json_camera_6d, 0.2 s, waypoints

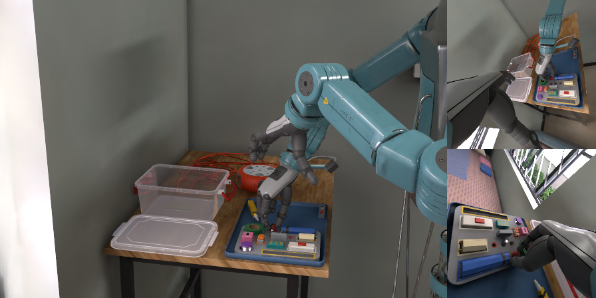R 115 174 1333, -3 96 29, -84 13 -53, 6, tips 15 31 124, 16 62 125, 7 43 69. L 116 48 1096, -1 95 30, 56 25 -79, 96, tips 15 36 106, 21 -129 107, 4 -130 108. Base. Camera 598, 1 -95 -30
{"right": {"position": [0.115, 0.174, 1.333], "rotation": [0.546, 0.255, -0.798, -0.837, 0.134, -0.530], "gripper": 0.006, "thumb": [0.015, 0.031, 0.124], "index": [0.016, 0.062, 0.125], "middle": [0.007, 0.043, 0.069]}, "left": {"position": [0.116, 0.048, 1.096], "rotation": [0.831, -0.160, 0.533, 0.556, 0.255, -0.791], "gripper": 0.096, "thumb": [0.015, 0.036, 0.106], "index": [0.021, -0.129, 0.107], "middle": [0.004, -0.130, 0.108]}, "base": [0.000, 0.000, 0.000]}

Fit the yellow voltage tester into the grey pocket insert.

{"right": {"position": [0.115, 0.174, 1.333], "rotation": [0.546, 0.256, -0.798, -0.837, 0.133, -0.531], "gripper": 0.007, "thumb": [0.015, 0.031, 0.124], "index": [0.016, 0.062, 0.125], "middle": [0.007, 0.043, 0.072]}, "left": {"position": [0.116, 0.048, 1.096], "rotation": [0.831, -0.160, 0.533, 0.556, 0.255, -0.791], "gripper": 0.096, "thumb": [0.015, 0.037, 0.107], "index": [0.021, -0.129, 0.107], "middle": [0.004, -0.131, 0.108]}, "base": [0.000, 0.000, 0.000]}
